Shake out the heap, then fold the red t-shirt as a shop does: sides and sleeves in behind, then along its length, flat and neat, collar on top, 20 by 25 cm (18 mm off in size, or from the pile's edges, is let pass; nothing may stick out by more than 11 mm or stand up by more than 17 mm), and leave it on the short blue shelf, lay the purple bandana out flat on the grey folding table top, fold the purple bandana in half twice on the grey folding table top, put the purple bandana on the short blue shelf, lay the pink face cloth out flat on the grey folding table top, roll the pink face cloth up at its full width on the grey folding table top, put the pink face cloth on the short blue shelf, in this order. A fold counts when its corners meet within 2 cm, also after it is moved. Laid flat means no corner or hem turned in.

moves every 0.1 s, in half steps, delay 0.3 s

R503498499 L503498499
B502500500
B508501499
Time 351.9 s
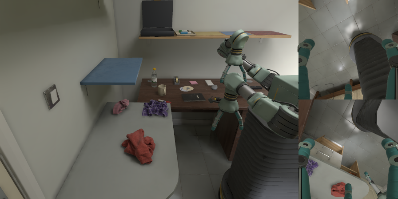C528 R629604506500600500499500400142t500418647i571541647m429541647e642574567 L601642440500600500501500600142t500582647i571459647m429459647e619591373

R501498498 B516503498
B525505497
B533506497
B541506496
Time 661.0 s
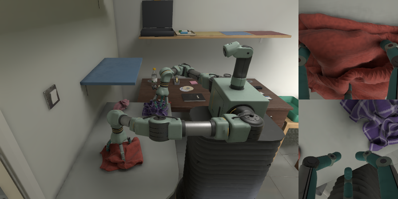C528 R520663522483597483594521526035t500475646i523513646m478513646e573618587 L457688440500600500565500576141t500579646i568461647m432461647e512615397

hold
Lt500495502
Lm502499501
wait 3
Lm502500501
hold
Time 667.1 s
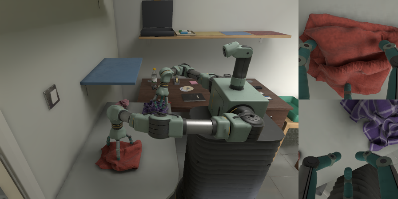C528 R520663522483597483594521526035t500475646i523513646m478513646e573618587 L457679439497600500581503558140t500576647i568461647m433460646e512609395

L506476481513458498500
L508476477513458498500
L508476473512458500500
L507476470512460500500
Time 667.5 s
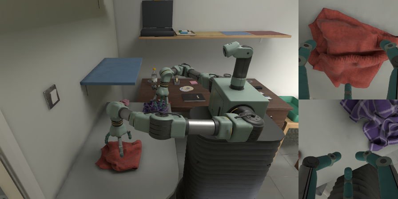C528 R520663522483597483594521526035t500475646i523513646m478513646e573618587 L458673437497600505567499574141t500578646i568461647m432460647e513605389

L507478467510460499500
L508478465513460498500
L509480462513458498500
L509482459513458498500
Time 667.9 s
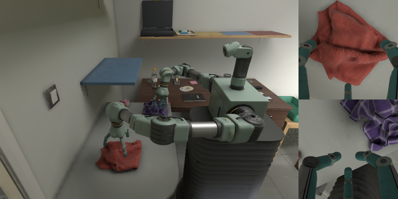C528 R520663522483597483594521526035t500475646i523513646m478513646e573618587 L458670434496599510550494587141t500578646i568461647m432460647e514604381

L508484456513458498500
L509484455511460497500
L510486453511460497500
L510488453511460497500
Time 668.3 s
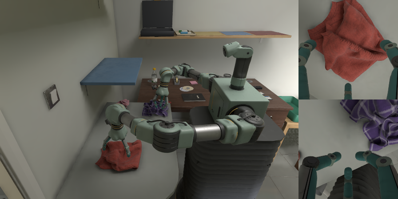C528 R520663522483597483594521526035t500475646i523513646m478513646e573618587 L459666427494598516524486596141t500578646i568461647m432460647e516604372

L510492457510466499500
L508494465507474499500
L505496478504484500500
L503496490
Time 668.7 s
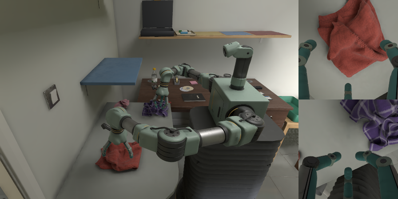C528 R520663522483597483594521526035t500475646i523513646m478513646e573618587 L460664420491597521501480598141t500578646i568461647m432460647e519604362

hold
hold
hold
hold
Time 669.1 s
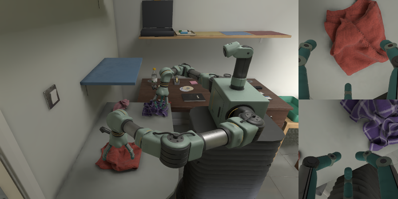C528 R520663522483597483594521526035t500475646i523513646m478513646e573618587 L461664416489597522492477597141t500578646i568461647m432460647e521605357

R497498489497506501500t500493500i505504500m494504500 L501498498503496499500t500491500i493504500m507505500
R490498476493512501500 L501498498503490499500t500487500i490506500m510506500
R481498460486522501500 L499498497505480496500t500489500i490505500m510506500
R473498449481530501500 L496498498505474496500t500493500i491505500m510506500
R468498442478534502500 L495498497506470494500t500496500i490505500m510506500
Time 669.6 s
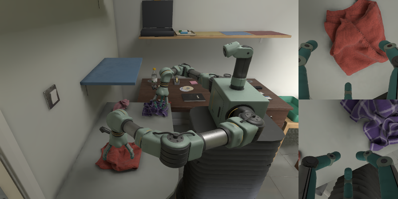C528 R520663522483597482595521525041t500471646i525514646m476514646e573618587 L461664417489597523491476597131t500573647i564463647m437463647e521605357

R465500440478536502500 L496498500506468494500t500496500i490506500m510506500
R465500440478536502500 L496498500506468494500t500495500i491506500m510506500
R465500440477536504500 L497498501506468494500t500493500i490506500m510506500
R464500441477536504500 L496498500506468494500t500491500i490506500m510506500
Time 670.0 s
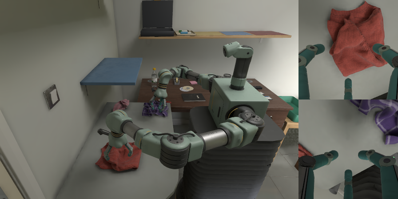C528 R515663513478595475597524506048t500468646i528516646m472516646e568621585 L460664416488597523476474594105t500563647i552470647m449471647e521606357

R464500441477534504500 L496498500507468495500t500491500i490506500m510506500
R463502443478534502500 L496498498507468495500t500491500i489506500m510506500
R462502445478536502500 L496498498507468495500t500492500i489506500m509505500
R459504446478536502500 L498498499506468494500t500488500i495503500m505503500
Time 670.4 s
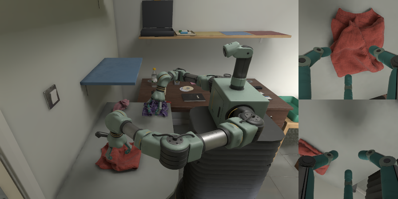C528 R508664503471591469595524483048t500468646i528516646m472516646e562625580 L459664417488596524458473586081t500554647i540477647m461478647e521606357

R458502447477536504500 L497498501506468494500t500488500i496502500m504502500
R460502448477536504500 L497498501506470494500t500489500
R460502448477536504500 L496498500506470494500t500495499i490506497m509505497
R459502450478536502500 L496498500506468494500t500497500i499501500m501500500
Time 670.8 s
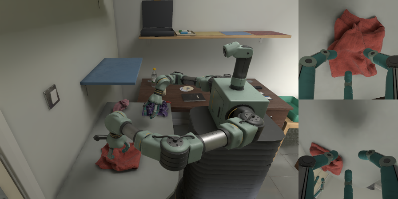C528 R501665494463586465589522461048t500468646i528516646m472516646e556631575 L458664417486596526441471576058t500541647i530483647m470483647e521608357

R456504451478536502500 L496498500506468494500t500498500
R455504453478536502500 L495498502507468495500
R453504452479536500500 L495500502507468495500m498499500
R452504451481536497500 L492500502508466493500
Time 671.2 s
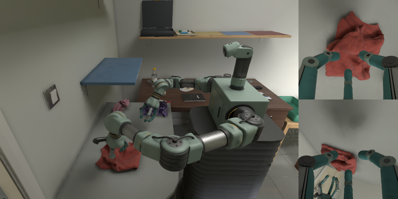C528 R494665486456581462580517443048t500468646i528516646m472516646e550637569 L457664417485595526429472565044t500534646i524486646m476486646e521608357

R448502449483536493500 L492502502508464493500
R446504448485538490500 L489502503509464491500
R444506449485538490500e452498433 L491502504509464491500
R443506451485538490500e454482438 L488502505509466491500
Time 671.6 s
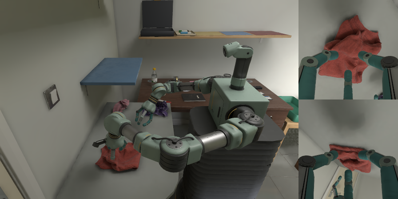C528 R485666477447577463564508424048t500468646i528516646m472516646e545643560 L455665417483595527416472546048t500532646i528484647m472484646e521609357

R441506454485536490500e455468444 L490502506508466493500
R440506456483536489500e457462445 L490504506508464493500
R440508456483538489500e459464441 L490504506508464493500
R437508457485538490500e461464438 L490506506509464491500
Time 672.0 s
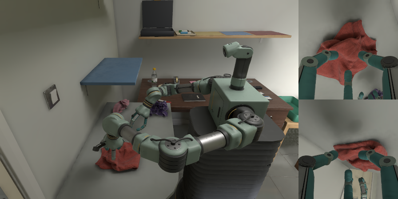C528 R475668469445577469546497411048t500468646i528516646m472516646e537643549 L453666418483594529407475526048t500532646i528484647m472484646e520611358

R437508457485538490500e462464432 L491504509509464491500
R435508460485536490500e465464431 L491506509509464491500
R435508460483538489500e469474424 L491506509508464493500
R434508462483538489500e473484419 L492508510508464493500
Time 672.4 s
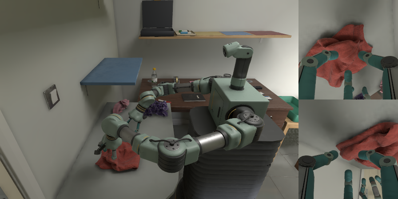C528 R464670462444578474525486404048t500468646i528516646m472516646e530637540 L450667419481594529402479505048t500532646i528484647m472484646e519613360

R433508464485536490500e474484413 L492508510508466493500
R443508471489530492500e482490424 L495506509507470495500
R455504478489524494500e486490438 L496504507506478494500
R475500487e495500463 L500500504504486497500
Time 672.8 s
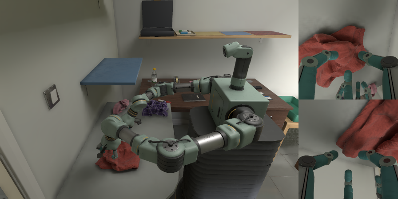C528 R452671455444580479503476403048t500468646i528516646m472516646e524632528 L448669420479593530403483483048t500532646i528484647m472484646e519615361

hold
hold
hold
hold
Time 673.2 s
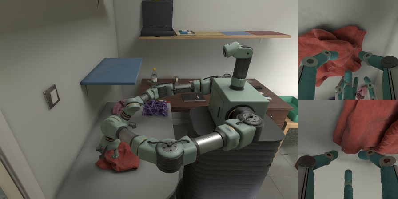C528 R444673451445581482489471405048t500468646i528516646m472516646e521629518 L447670421478593530405487471048t500532646i528484647m472484646e518616362

hold
R503498504 L503498504
hold
hold
R503496504
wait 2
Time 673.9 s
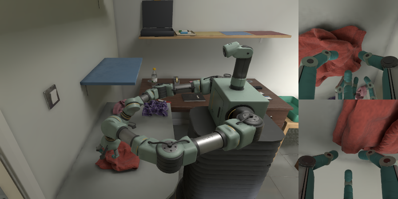C528 R444673451444581481489471405048t500468646i528516646m472516646e521630517 L447670421478593530405487470048t500532646i528484647m472484646e518616362

hold
R500496500501500498500t500495500i505502500m496502500 L500500504496500500500t500502500i502498500m498499500
R495498497t500493500i506503500m494503500 L495504509494500499500
R490498492504498497500 L491510513488500498500t500502500
R487500491505496496500 L487514516483498498500
R484502491506496494500 L486518517481498497500
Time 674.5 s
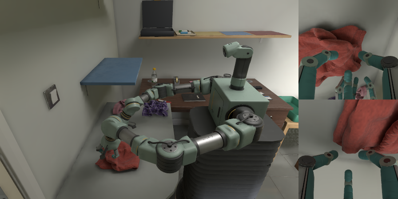C528 R444673452444581482489471405050t500467646i528517646m472517646e521630517 L447670421478593530405487470049t500533646i528484647m472483646e518616362

R485504494506496494500 L489520517479498497500
R488506493505496496500 L491522516483498498500
R491508495504498497500 L496524511487498500500
R493514496 L498528508
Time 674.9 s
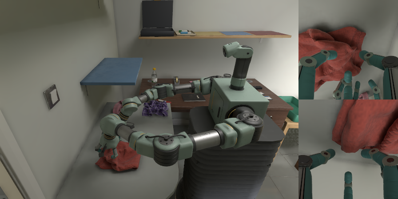C528 R442673450447583483490473404061t500461646i533519646m467519646e521628513 L445673423479595522405486471053t500534646i530482647m470483646e516615370

R495518497 L499530506496500500500
R496524498 L500530504
R497526496 L502528505
R500524500500500500500 L503524504
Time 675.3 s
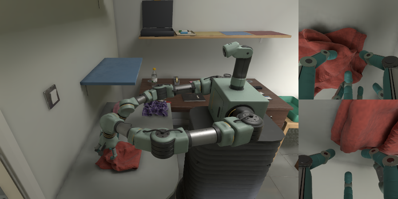C528 R439675449449585484490476403062t500461646i533519646m466519646e520628508 L443677425480597514406485471053t500535646i530482647m470483646e514616377

R502518501 L503518504
hold
R504502502
hold
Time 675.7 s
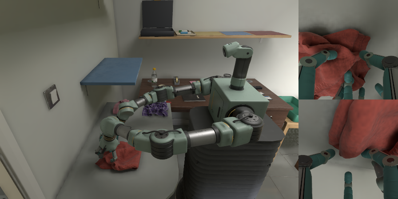C528 R438680449449585484490476403062t500461646i533519646m466519646e521631506 L443683426480597513405485471053t500535646i530482647m470483646e514619379

L504498500
hold
Li501500499
R504498502t500505500i496498500m504498500 Lt500495500i495503500m504503500
R504500502 L504498500i496503500
R504502502t500505500i496498500m504498500 L504500500t500495500m504502500
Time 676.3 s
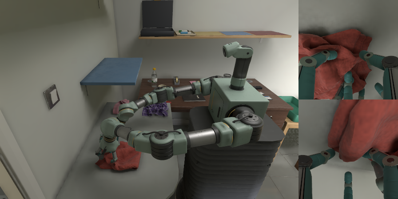C528 R438681449449585484490476403062t500461646i533519646m466519646e521631506 L443684426480597513405485471053t500535646i529482647m470483646e514620379

R505504503t500505500i496498500m504498500 Lt500495500i496503500m504502500
R505504503t500504500i496498500m503498500 L504500500t500495500i496502500m504502500
R505504503t500504500i496498500m503498500 L504500500t500495500i495502500m504502500
R505504503t500504500i496498500m503498500 L507500499t500495500i495502500m504502500
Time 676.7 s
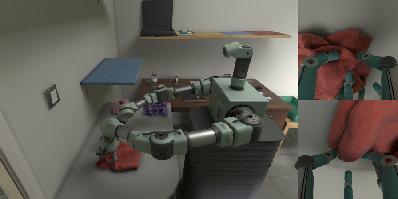C528 R438682449449585484490476403052t500466646i530517646m470517646e521632506 L443684426480597513405485471043t500529646i526485647m474485646e514620379

R506504501t500504500i497497500m503498500 L507500499t500496500i495502500m504502500
R506504501t500504500i497497500m503498500 L507500499t500495500i495503500m504502500
R506504501t500504500i496497500m503498500 L504502500t500495500i495503500m504503500
R505504503t500504500i496498500m503498500 L504502500t500495500i495503500m504503500
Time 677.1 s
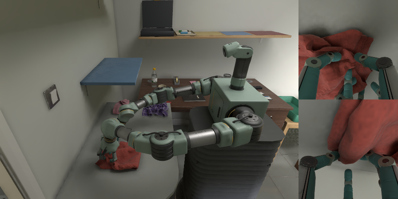C528 R439683449449585484490476403044t500471646i526515646m474515646e521632506 L443685426480597513405485471033t500523646i522488647m478487647e514620379

R505504503t500504500i496498500m503498500 Lt500495500i495503500m504503500
R505504503t500504500i496498500m503498500 L506500501t500495500i495503500m505502500
R505504503t500504500i496498500m503498500 L506500501t500495500i495503500m505502500
R505504503t500504500i496497500m503498500 Lt500495500i494503499m505503500
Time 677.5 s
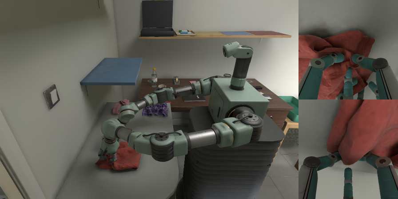C528 R439684449449585484490476403033t500477646i521512646m478513646e521633507 L444686425480597513405485471020t500517646i516491647m483490647e514620378

R505504503t500504500i496497500m504498500 L504500500t500495500i494503499m505503500
Rt500504500i496497500 L504500500t500495500i494503500m505503500
R504500502t500504500i496497500m504498500 Lt500494500i495502500m506503499
Rt500504500i496497500m504498500 Lt500493499i494503499m507504498
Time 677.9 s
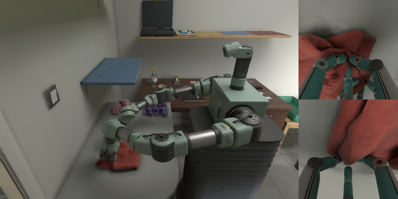C528 R440686449449585484490476403024t500482646i517510647m481511646e521634507 L444686425480597513405485471009t500511647i511494647m488493647e514621378

Rt500504500i495497500 Lt500496498i493504498m508505498
Rt500505500i495497499m504498500 Lt500498498i492504498m504502498
Rt500505500i495496499m504498500 Lt500492496i491504495m510506494
Rt500505500i495496499m504498500 Lt500483491i480510486m521512486
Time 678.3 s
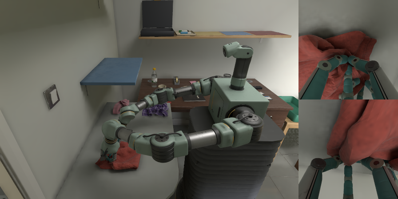C528 R440686449449585484490476403015t500486647i513508647m485509646e521635507 L444686425480597513405485471004t500508648i508496648m489493649e514621377

Rt500506499i495495499m504498500 Lt500475485i471515475m531517476
Rt500507499i494495499m504497500 Lt500474483i468516472m534520472
Rt500503499i498497498m504497500 Lm533520472
Rm505497500 L504498502
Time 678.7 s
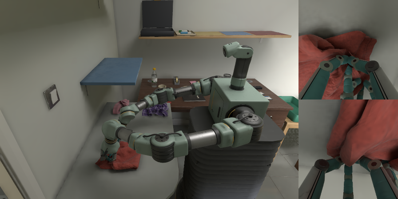C528 R440686449449585484490476403008t500490648i510508648m489507647e521635507 L444686425480597513405485471001t500506647i507498648m489493648e514621377

Rt500502498m506496499
Rm507496499
Rm507495498
Rt500505498i496496498m504497497
